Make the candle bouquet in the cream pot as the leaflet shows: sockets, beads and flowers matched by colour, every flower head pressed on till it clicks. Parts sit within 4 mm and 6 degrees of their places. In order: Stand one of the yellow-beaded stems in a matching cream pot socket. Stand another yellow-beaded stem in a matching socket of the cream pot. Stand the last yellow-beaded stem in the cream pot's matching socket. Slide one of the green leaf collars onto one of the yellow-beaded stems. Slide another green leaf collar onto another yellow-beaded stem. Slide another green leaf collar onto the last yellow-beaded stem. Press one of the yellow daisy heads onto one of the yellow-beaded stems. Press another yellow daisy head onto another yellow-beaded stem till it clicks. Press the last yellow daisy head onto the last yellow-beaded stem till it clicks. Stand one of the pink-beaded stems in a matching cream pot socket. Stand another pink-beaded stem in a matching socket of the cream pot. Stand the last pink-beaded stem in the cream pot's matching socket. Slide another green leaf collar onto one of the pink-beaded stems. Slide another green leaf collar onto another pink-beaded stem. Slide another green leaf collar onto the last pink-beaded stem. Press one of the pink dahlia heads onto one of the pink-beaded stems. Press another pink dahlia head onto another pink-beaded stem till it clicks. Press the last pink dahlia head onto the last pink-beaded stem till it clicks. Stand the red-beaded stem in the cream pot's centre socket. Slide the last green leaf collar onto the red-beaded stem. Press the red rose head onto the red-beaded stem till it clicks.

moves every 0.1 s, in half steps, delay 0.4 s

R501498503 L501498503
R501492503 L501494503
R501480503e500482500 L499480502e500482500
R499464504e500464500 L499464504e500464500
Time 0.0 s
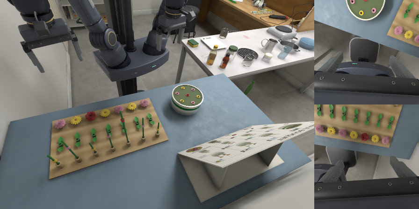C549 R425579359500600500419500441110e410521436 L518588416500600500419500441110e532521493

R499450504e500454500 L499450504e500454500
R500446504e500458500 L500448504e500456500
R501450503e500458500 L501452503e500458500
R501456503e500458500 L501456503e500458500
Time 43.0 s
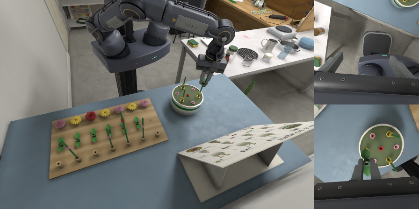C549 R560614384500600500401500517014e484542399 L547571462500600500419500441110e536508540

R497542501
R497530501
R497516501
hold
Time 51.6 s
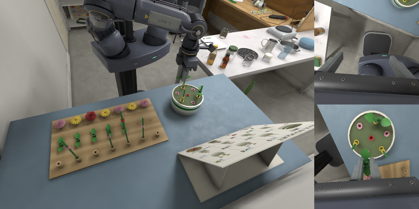C549 R538611390500600500523500403014e459537387 L547571462500600500419500441110e536507540

hold
hold
hold
R493506512
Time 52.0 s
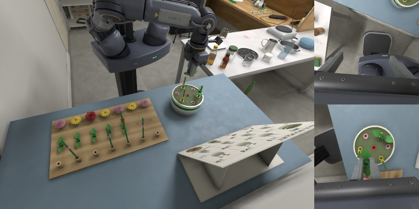C549 R544608393500600500536500407014e466539389 L547571462500600500419500441110e536508540

R489514523
R486522529
R487526527
R493528519
R496526509
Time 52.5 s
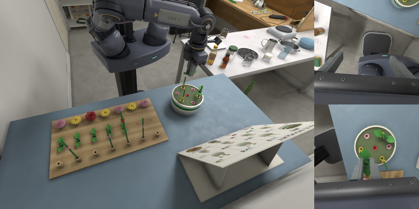C549 R543609394501600500536500407014e466539389 L547571462500600500419500441110e536508540

R497526503
R496526500
R496534499
R496542499
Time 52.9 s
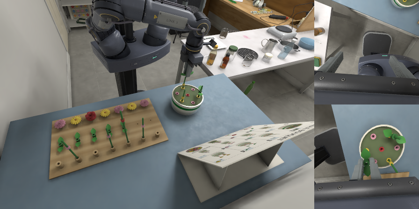C549 R542615399501600500535500406014e466538388 L547571462500600500419500441110e536508540

R498538499
R497530501
R497516501
hold
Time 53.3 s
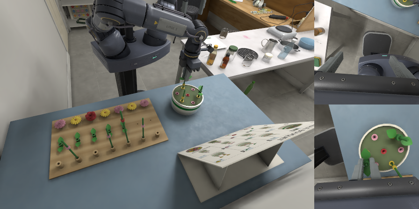C549 R541622399500600500535500406014e467541387 L547571462500600500419500441110e536508540

hold
R497498501500500500518
hold
hold
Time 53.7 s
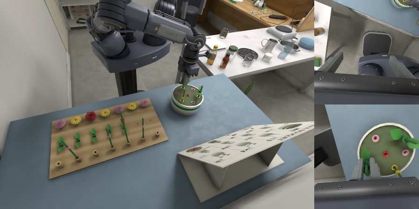C549 R541628399500600500535500406014e468543386 L547571462500600500419500441110e536508540

hold
hold
hold
R499496502
R499484502e499502497
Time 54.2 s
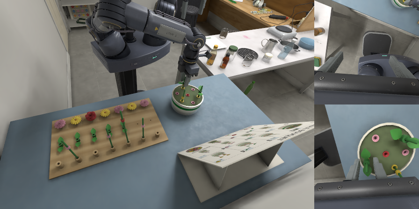C549 R541628399500600500535500406032e468543386 L547571462500600500419500441110e536508540

R499470502
R497456501
R497446501500502500500
R494436498500512500500
R491436496500522500500
R481446488500530500500
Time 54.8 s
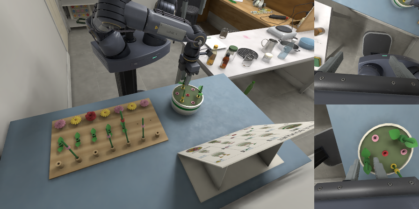C549 R541625399500600500535500406032e467543386 L547571462500600500419500441110e536507540

R469464479500536500503
R454490469500538500500
R442508462500538500500e451490489
R436522456500538500500
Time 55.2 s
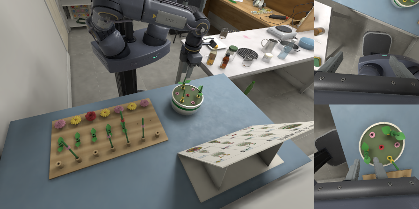C549 R541612398501600500527500404032e464537389 L547571462500600500419500441110e536507540

R431530451500538500500
R429534451500536500500
R430534453500536500500
R428534453500538500500
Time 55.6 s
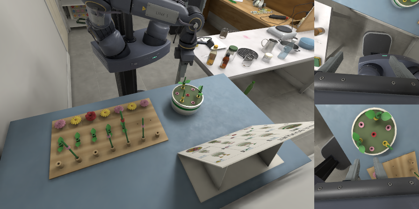C549 R532609392500600500500500400035e456532389 L547571462500600500419500441110e536508540

R429532451500538500500e454500493
R431532451500538500500
R431534451500538500500
R430534453500538500500
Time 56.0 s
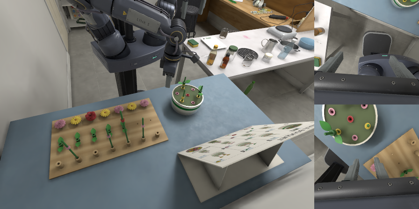C549 R518616381501600500473500404035e444530387 L547571462500600500419500441110e536508540

R430532453499538502500
R432532454500536500500
R431534451500538500500
R429534451500538500500e468514494
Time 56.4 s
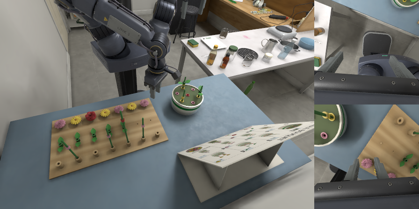C549 R503624370501600500447500415035e434530386 L547571462500600500419500441110e536507540

R431532451500538500500e469516492
R430532453500536500500e471516491
R438530456499534502500e477514493
R451524466499526502500
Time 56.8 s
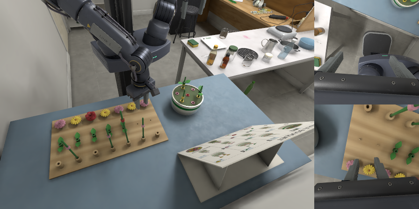C549 R488631360500600500425500434035e427530386 L547571462500600500419500441110e536507540

R468516479498518499500
R484504492498508499500
R494500500
hold
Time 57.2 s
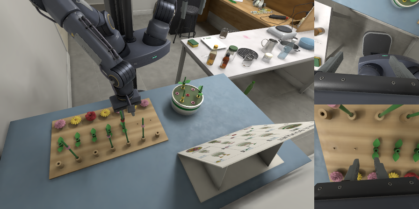C549 R474638349500600500410500456035e421534384 L547571462500600500419500441110e536507540

R501498503500500500500
R500500500
R500510500
R501524498500502500500
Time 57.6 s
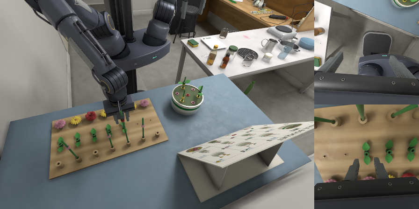C549 R470641346500600500407500464035e420535384 L547571462500600500419500441110e536508540

R501538498
R500548500
R500540500
R499528502500500500465
R499514502
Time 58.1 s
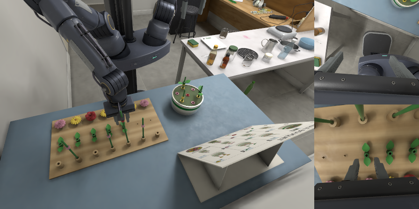C549 R470643346500600500407500464035e420536383 L547571462500600500419500441110e536508540

R499506502
hold
hold
hold
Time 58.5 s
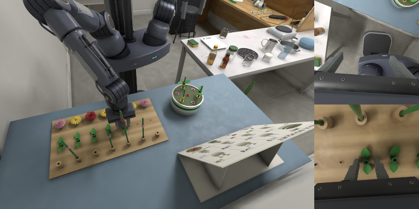C549 R470652345500600500407500464035e422541380 L547571462500600500419500441110e536508540

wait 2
R499484502
R501466503500498500500
R512442507500490500500
R529428514500484500500
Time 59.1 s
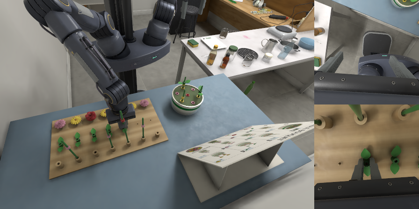C549 R470653345500600500407500464014e423542379 L547571462500600500419500441110e536508540

R555428524500482500500e513474516
R576438532500480500500e528484506
R589446537500480500500e542488503
R593450537500482500500e547492501
